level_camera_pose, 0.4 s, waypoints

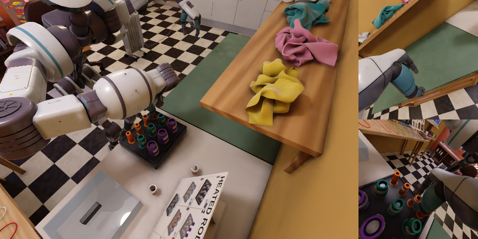R -183 620 519, -1 100 1, -98 -1 19, 12, tips 22 34 153, 24 78 155, 9 55 80. L 52 482 1038, 0 100 1, -87 0 50, 34, tips 21 -21 153, 21 -95 155, 9 -54 93. Base. Camera 722, -3 78 62, 100 3 0
R454655380499600501402499519012t500500500i500500500m500500500 L513621509500600501413500550034t500500500i500500500m500500500 B500500500

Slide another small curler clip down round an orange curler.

R454659380499600501402499519000t501512497i502488497 L513621509500600501413500550033i500499500
